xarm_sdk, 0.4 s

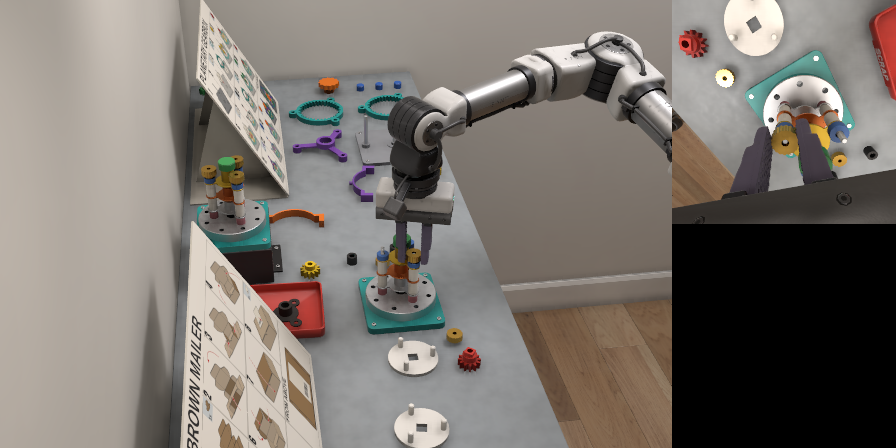R 661 -197 923, 0 0 -100, 95 -32 0, 24. Base. Camera 900 930 1740, -9 -83 -55, -99 12 -3
arm.set_servo_cartesian([660.9, -197.3, 923.2, 179.9, 0.0, 71.6])
arm.set_gripper_position(182)
base.move(0.0, 0.0, 0.0)

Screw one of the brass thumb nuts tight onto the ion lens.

arm.set_servo_cartesian([660.9, -197.3, 923.2, 179.9, 0.0, 70.8])
arm.set_gripper_position(297)
